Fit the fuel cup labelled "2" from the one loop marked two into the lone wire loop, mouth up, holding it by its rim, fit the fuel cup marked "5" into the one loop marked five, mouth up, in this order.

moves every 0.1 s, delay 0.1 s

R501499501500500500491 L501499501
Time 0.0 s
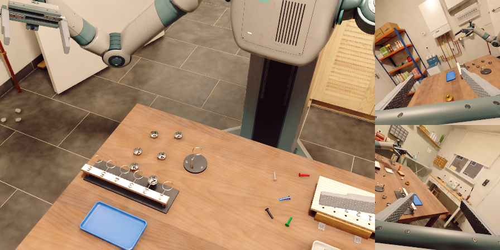C545 R401629449533507406415459467128e429689533 L548635330403507524525530592128e650665382

R506501496502502499500
R514505488506505498492
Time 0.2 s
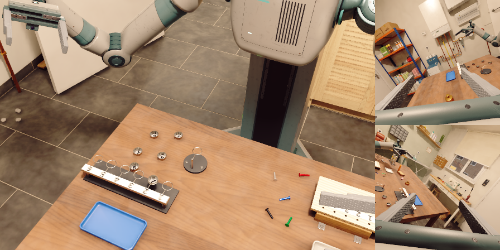C545 R401629448533507406415459467119e429689533 L548635330403507524525530592128e650665382

R525510478511508496500
R534514470515511495491
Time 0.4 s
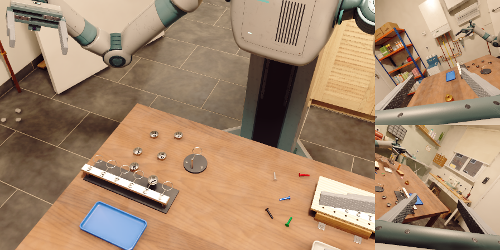C545 R403629447531510405413461468111e430689533 L548635330403507524525530592128e650665382

R539516465518514494500e500499504
R542517463519515494491e495495499
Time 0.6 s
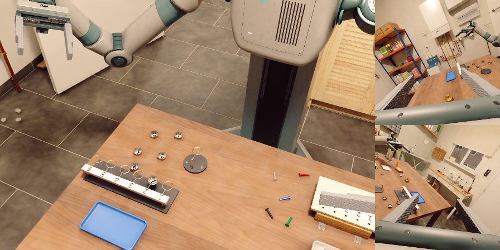C545 R408632442525517405411466470102e431689534 L548635330403507524525530592128e650665382

R543518463520515494500e489490493
R544518463520515494492
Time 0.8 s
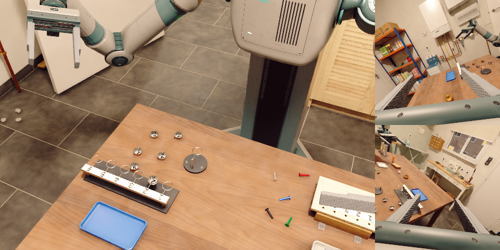C545 R414635436518526405407472474093e430689535 L548635330403507524525530592128e650665382

R544518464520515493500
R544518464519515493491e477475466
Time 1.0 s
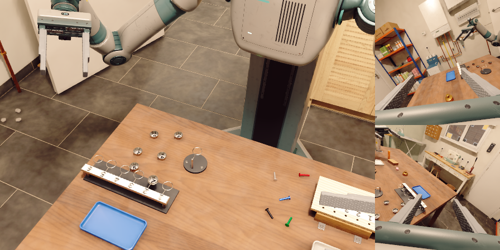C545 R421638430512536407405478479085e428687533 L548635330403507524525530592128e650665382

R544517465519515493500e477474452
R543517465520515494491e477470441
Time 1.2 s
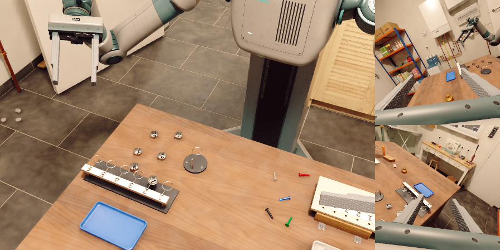C545 R428641424506545411403483485076e425684530 L548635330403507524525530592128e650665382

R544516465520515494500e474458440
R544516465520515494491e472448440
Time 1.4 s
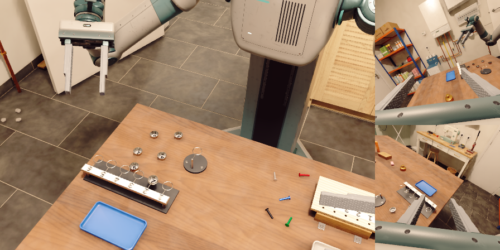C545 R434644419501554416401488491067e421680521 L548635330403507524525530592128e650665382

R544517467520515493500e475442439
R544519468520515493492e482442434
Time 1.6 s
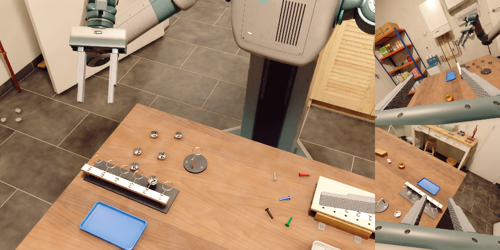C545 R441646413496563422400492498058e417673512 L548635330403507524525530592128e650665382

R543520468520515493500e490444431
R543522468520515493491e498446430
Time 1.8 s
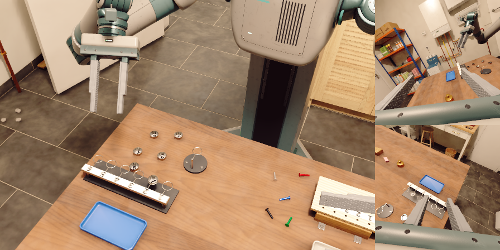C545 R448649408493571430400495505050e414664502 L548635330403507524525530592128e650665382

R543524469520515493500e504448432
R543526470520515493491e510449434
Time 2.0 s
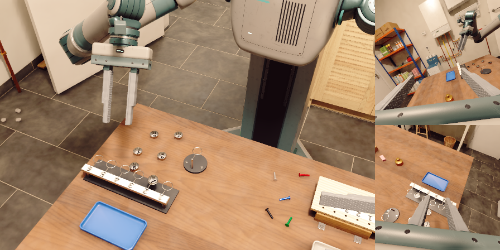C545 R454653403490578438401498513041e413656492 L548635330403507524525530592128e650665382

R541529471520515494500e514451438
R539533473520515494500e517454443
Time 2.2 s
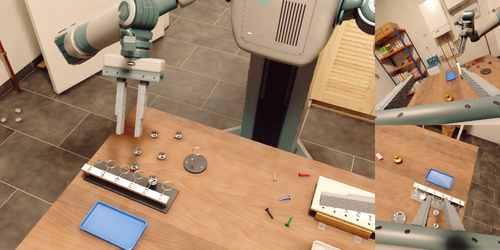C545 R461657398489585448402500521032e414648481 L548635330403507524525530592128e650665382

R535536476518514494500e517460453
R530536480514511495500e515468464
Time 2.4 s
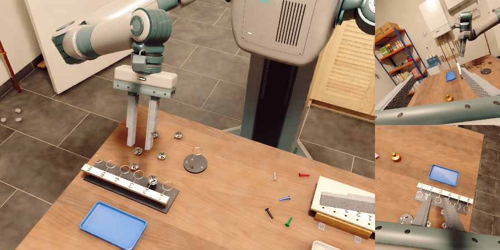C545 R467662393487590458404500528032e417641472 L548635330403507524525530592128e650665382

R521529486509507496500e510476477
R512518493505504498500
